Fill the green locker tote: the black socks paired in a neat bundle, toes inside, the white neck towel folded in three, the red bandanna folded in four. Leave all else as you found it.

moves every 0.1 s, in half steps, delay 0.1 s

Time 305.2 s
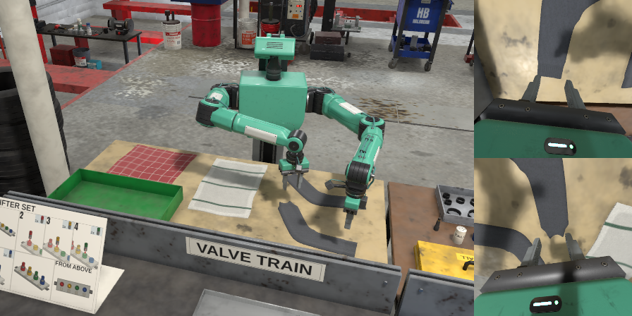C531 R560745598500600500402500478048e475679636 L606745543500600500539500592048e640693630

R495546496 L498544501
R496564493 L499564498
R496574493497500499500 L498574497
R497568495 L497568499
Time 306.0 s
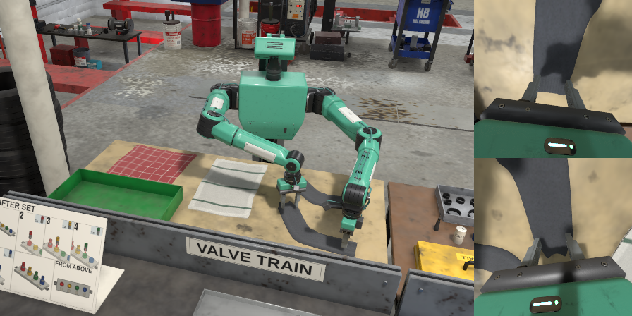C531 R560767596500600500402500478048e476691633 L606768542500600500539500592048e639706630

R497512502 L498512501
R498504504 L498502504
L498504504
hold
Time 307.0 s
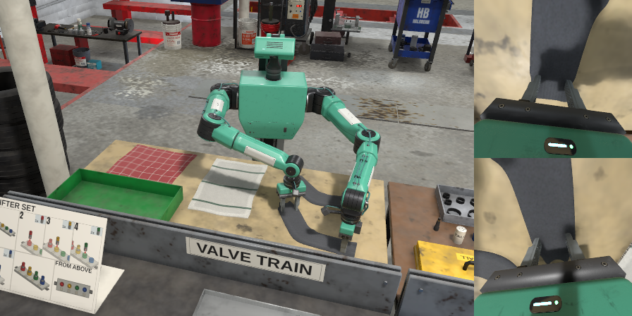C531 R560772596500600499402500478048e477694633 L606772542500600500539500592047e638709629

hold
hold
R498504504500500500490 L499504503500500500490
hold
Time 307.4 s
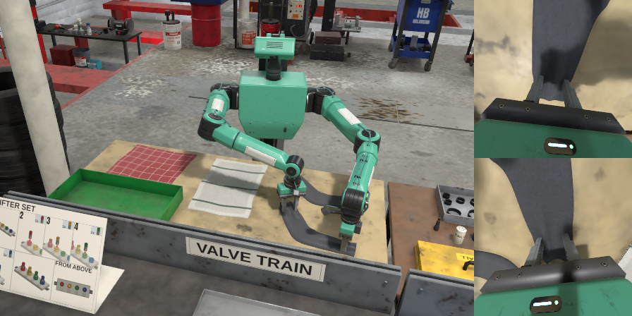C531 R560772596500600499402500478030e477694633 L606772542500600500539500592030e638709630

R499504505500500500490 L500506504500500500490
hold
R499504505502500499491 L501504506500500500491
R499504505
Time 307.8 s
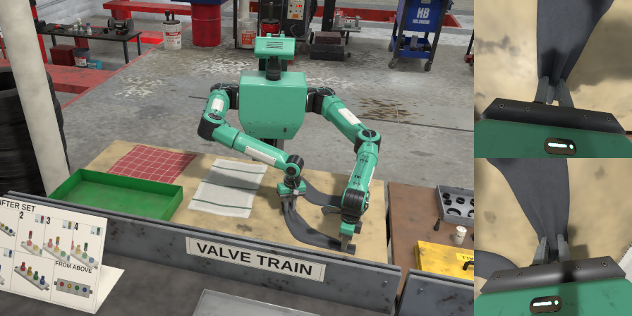C531 R560772596500600499402500478011e477694633 L606772543500600500539500592011e639709630

R499504505500500500495 L501506506500500500495
R500504507501500502495 L501504506500500500495
L501504506
hold
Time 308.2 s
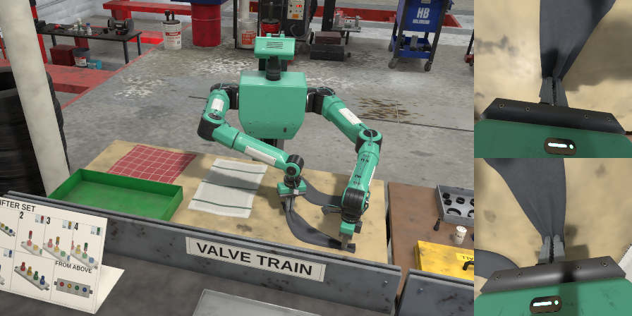C531 R560772597500600500402500478005e477694633 L606772543499600499539501592004e640709630

hold
R502480515500498500490 L506480518501498497490
R504456526500496500500 L512456532501496497500
R507438535500494500500 L515438545502494499500
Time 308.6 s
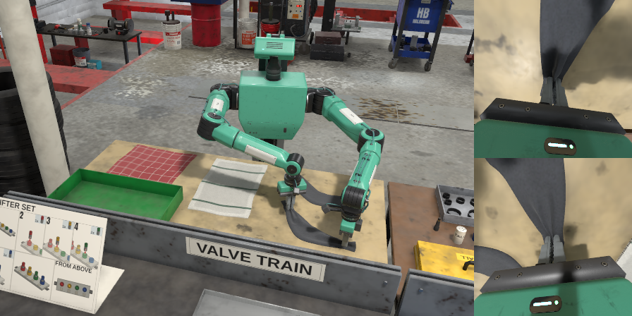C531 R560769599500600500403500477004e477693633 L607770545500600500538500592004e642708631

R509436546502494499500 L516434558502492499500
R507452559502492499500e498486501 L520450577502492499500e571476534
R505470571500488500500e489480504 L524468592501490502500e581482547
R506482578500488500500e491476505 L528482602503488501500e583492553
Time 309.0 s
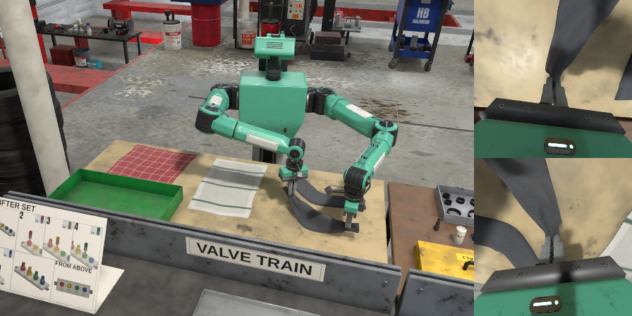C531 R562758610500600500404500471004e474686634 L611759559501600500533500595004e657702637

R506490580502488499500e495486503 L528488607502486499500e575498556
R506494580502486499500e497492502 L528492607502486499500e572500560
R505494579500488500500 L527494605503488501500e569502562
R509498578500488500500 L529498604503488501500e563502563
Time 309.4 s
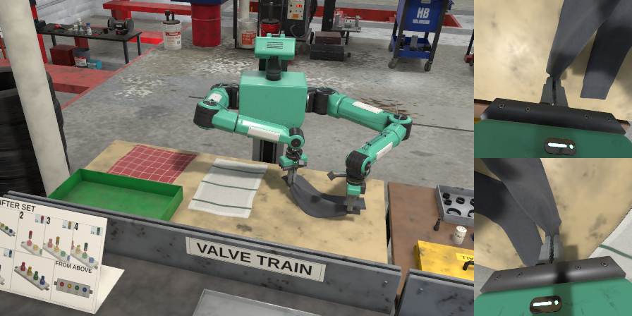C531 R564756627500600500407500462004e473681635 L618756582501600500523500597004e676700651

R516504579500488500500 L531504600502488499500e560502567
R524516572 L537516587500492500500
R532528562502496499500 L540528572
R535540551 L537540555503498501500
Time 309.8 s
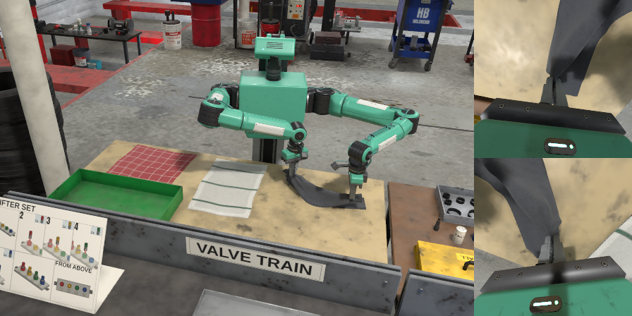C531 R568758643500600500410500456004e477680635 L625759602501600499516501599004e690701666

R529544541 L532544542
R517546525 L519544524
R503542510 L503542510
R497526502 L498526504
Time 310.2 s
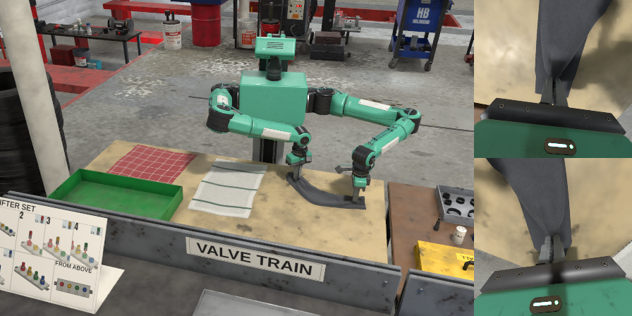C531 R574768651500600500410500456004e486685634 L631769610500600501516499599004e695704675

hold
R499498503
hold
hold
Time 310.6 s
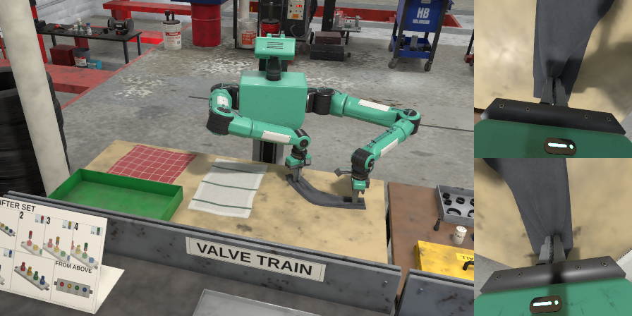C531 R573771651500600500410501456004e486687634 L631771610501600501516499599004e695705675

hold
L497498499
hold
hold
hold
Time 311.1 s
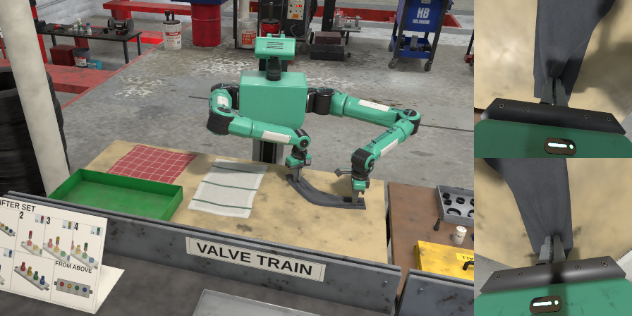C531 R573771651500600500410501456004e486687634 L631771609501600501516499599004e695705675

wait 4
R498498501498500501519 L499496503500500500519
R498496501498500501538 L498496501500500500538
R499494503500500500500 L498494501
R498490501500504500520 L498490501499500498519
R498472501500516500500 L499472503
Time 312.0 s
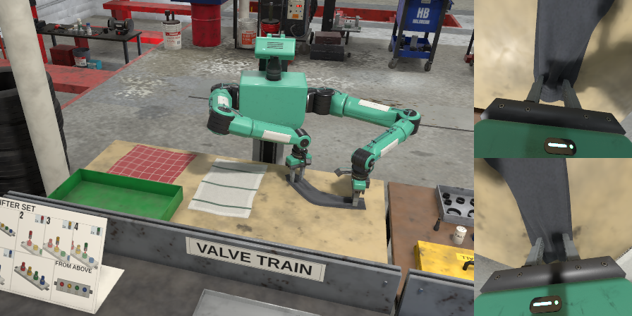C531 R574770651500600500410500456042e487687634 L631771609500600501516499599042e695705675

R498454501500530500507 L501454506
R502446496500548500500e497488502 L517444518e512480521
R509444488500566500506e502460508 L534444531
R512452481500572500500 L547454540
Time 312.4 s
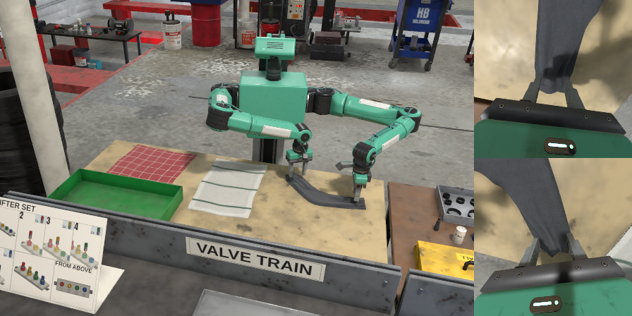C531 R574762650500600500403500478054e485683634 L633762611501600500516499599045e697703677

R514462480500572500506 L555462546498500501503
R513468478500574500500 L559468549
R514470476498572501506 L560470551
R514472476498572501500 L561470552
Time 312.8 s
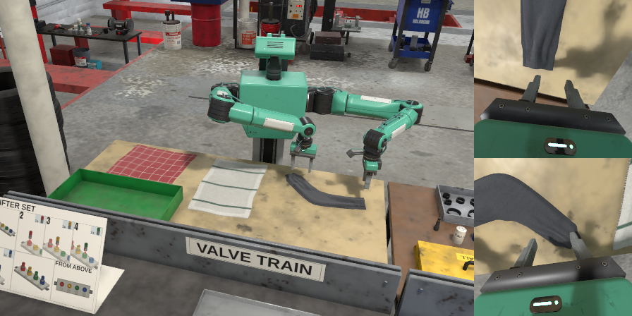C531 R577753645500600500406500533066e487674637 L645754621500600499516500599048e703701693

R515474477500572500504 L560472551
R512476481500566500500 L554476547
R509480483500552500500 L543480537
R504488491500530500500 L524488521
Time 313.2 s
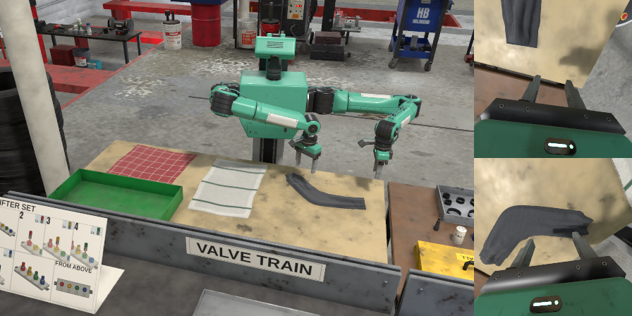C531 R581747640500600500436500577076e490669639 L658748632500600499516501599048e708702710

hold
hold
hold
hold
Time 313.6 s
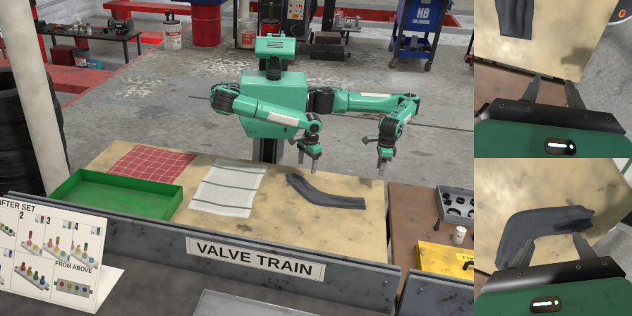C531 R581746638500600500447500585076e491668639 L661747634500600500516500599048e708702713

L500498504
hold
R498498501
hold
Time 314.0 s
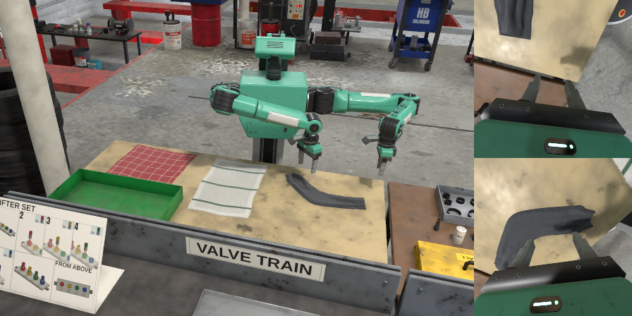C531 R581746638500600500447500585076e491668639 L661747634500600500516500599048e708702714

hold
L498496504
R497512502
R496536500
R496558500 L498498501
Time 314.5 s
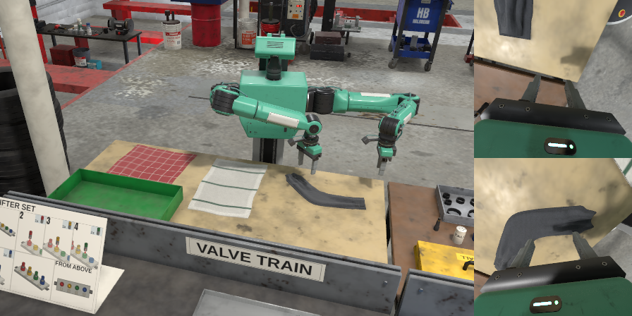C531 R581748638500600500447500585076e491668639 L661747634500600500516500599048e708702714

R496568500499498498500
R494568501
R495558503
R497550502
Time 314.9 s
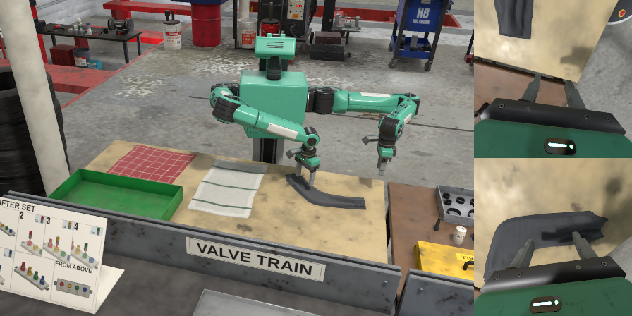C531 R580763638500600500446500584076e492675637 L661747634500600500516500599048e708702714

R498546501
R498534501
hold
R498502501
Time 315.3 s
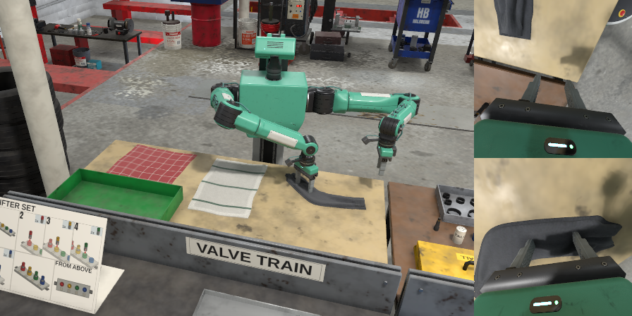C531 R580771638500600500446500584075e494681635 L661747634500600500516500599048e708702714

hold
hold
R498502501498500501489
hold
R497502502500500500500
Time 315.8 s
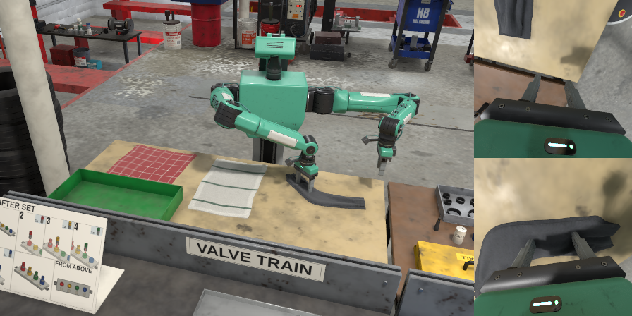C531 R580771638500600499446501584065e494681635 L661747634500600500516500599048e708702714

hold
R498504501500500500489
R499504503
R499502503500500500489
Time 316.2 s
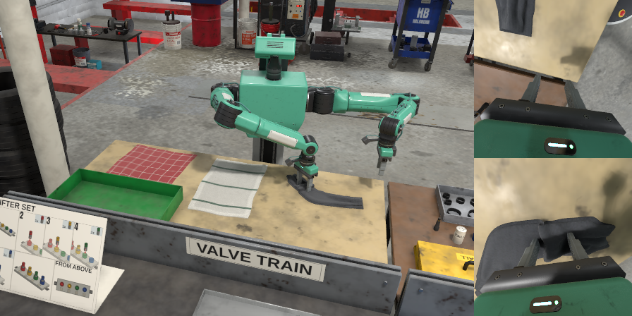C531 R580771638500600500446501584054e494681635 L661747634500600500516500599048e708702714

R500502504
R500502504500500500490
R502502503
R501504502500500500490
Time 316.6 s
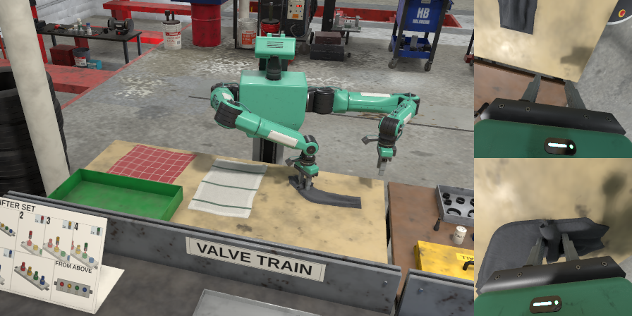C531 R581771638500600500447500585034e495681635 L661747634500600500516500599048e708702714

R500502504500500500490
R500502504500500500490
R502504503500498500490
R502502503500498500492
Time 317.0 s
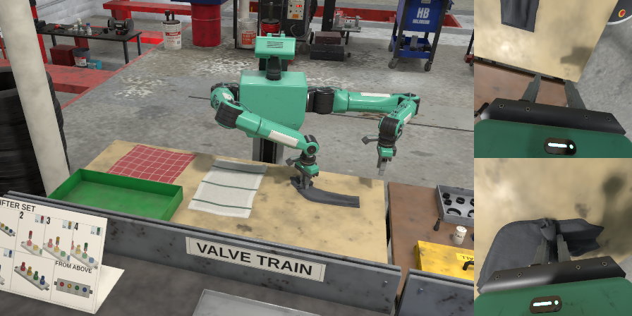C531 R581771638500600500447500585015e495681636 L661747634500600500516500599048e708702714

R502502503500500500493
R500504504
R500504504
hold
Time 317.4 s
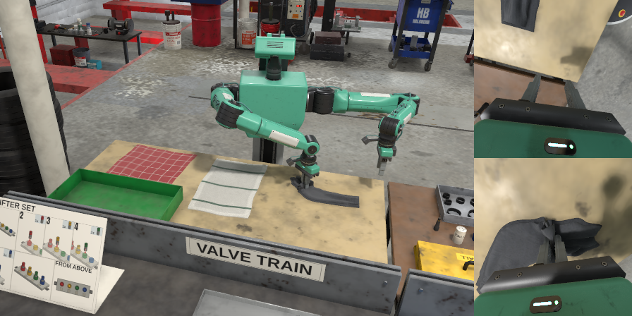C531 R582771638500600500446500584009e496681636 L661747634500600500516500599048e708702714

hold
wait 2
R508474498
R518442494
R523418491
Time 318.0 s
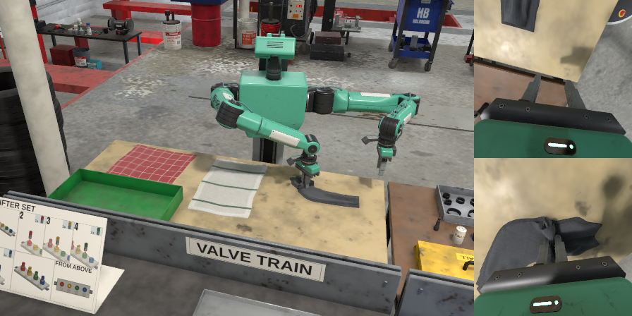C531 R582770638500600500446500584009e496680636 L661747634501600500516500599048e708702714

R520406491
R508402486499498498500
R494402485497496499500
R471402482496492500500
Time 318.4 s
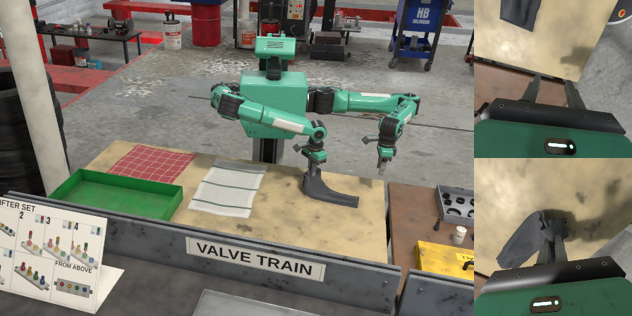C531 R587750636500600499446501584009e496671638 L661747634500600500516500599048e708702714

R450402483494488501500
R431408481494486501500
R417416482492484502500
R410420481490484503500
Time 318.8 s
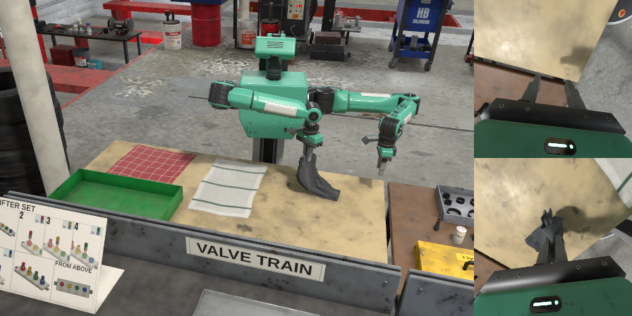C531 R577729631500600495439504579009e485661642 L661747634500600500516500599048e708702714

R408422482490484503500
R407424480492482502500
R404426480492482502500
R402432479491484505500
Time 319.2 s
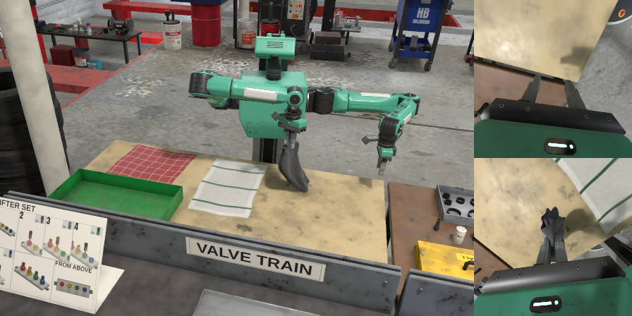C531 R557712626499599488429508570008e465653648 L661747634500600500516500599048e708702714

R397440479491484505500
R392446475491484505500
R389456473492486507500
R385466470492486507500
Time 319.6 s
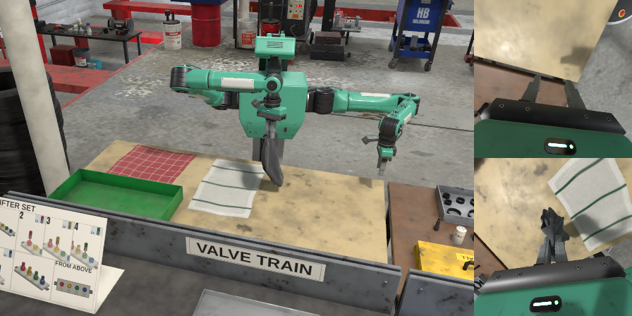C531 R534698621498598481421510560008e445651656 L661747634500600500516500599048e708702714

R384476469492486507500
R382484470492488507500
R382492470492488507500e430524543
R381496468492488507500e434526546
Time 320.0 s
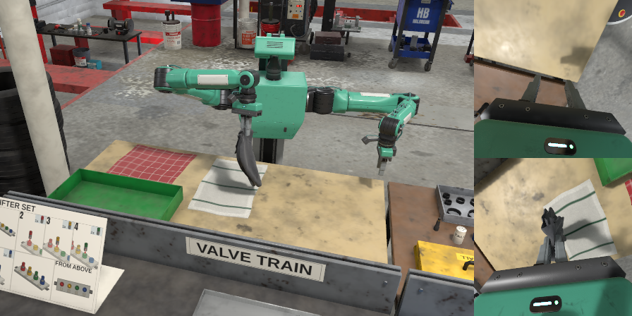C531 R509692613496597475414509551008e427656665 L661747634500600500516500599048e708702714

R384494469492488507500e439530543
R382496470493488509500e445530541
R384498469495490508500
R383496467494490506500
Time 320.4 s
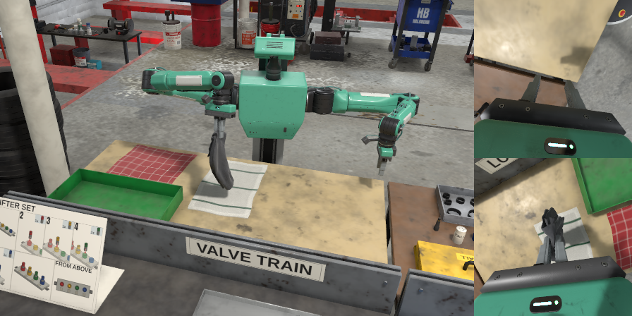C531 R483692605493595470409507542008e413662675 L661747634500600500516500599048e708702714

R381496468492488507500
R382496470493488509500
R384496469493490509500e471520533
R383496467493490509500e476518530
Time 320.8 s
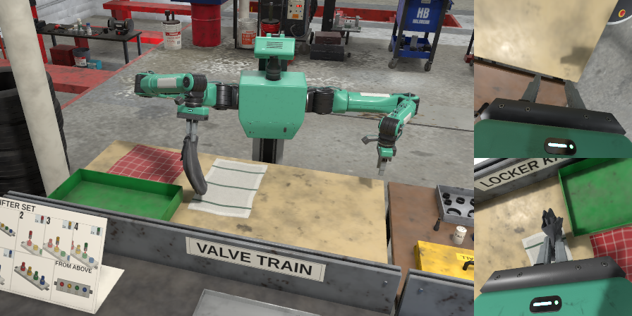C531 R457691598492593465406504534008e403670683 L661747634500600500516500599048e708702714

R384496469493488509500e479520527
R383496467493488509500e483520519
R381494468493488509500e488516514
R381496468493490509500e490514511
